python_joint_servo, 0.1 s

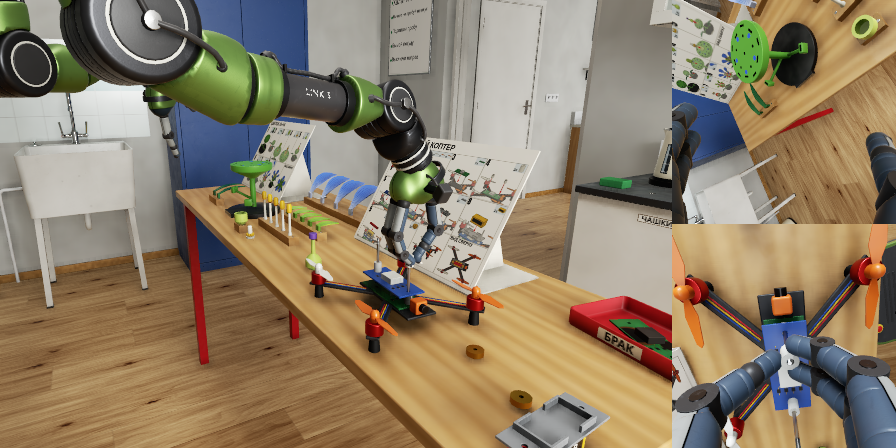R joints -2 9 73 -14 -47 -158, 573 -219 899, -5 0 -100, -97 23 5, 3, tips 0 -10 145, 12 10 146, -12 10 146. L joints 34 0 109 0 -103 0, 481 494 1065, 59 41 -70, -58 -39 -72, 126, tips 0 75 145, 12 -74 147, -12 -74 147. Torso joints 830. Base. Camera 52 -688 1148, 59 76 -27, 79 -62 -1
right.servo_j([-0.041, 0.164, 1.276, -0.237, -0.821, -2.760])
right.gripper.move(0.003)
right.move_thumb(0.000, -0.010, 0.145)
right.move_index(0.012, 0.010, 0.146)
right.move_middle(-0.012, 0.010, 0.146)
left.servo_j([0.598, -0.003, 1.905, -0.003, -1.799, 0.002])
left.gripper.move(0.126)
left.move_thumb(0.000, 0.075, 0.145)
left.move_index(0.012, -0.074, 0.147)
left.move_middle(-0.012, -0.074, 0.147)
torso.move(0.830)
base.move(0.000, 0.000, 0.000)

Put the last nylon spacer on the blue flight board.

right.servo_j([-0.041, 0.184, 1.182, -0.255, -0.749, -2.735])
right.gripper.move(0.000)
right.move_thumb(0.000, -0.007, 0.144)
right.move_index(0.012, 0.008, 0.146)
right.move_middle(-0.012, 0.008, 0.146)
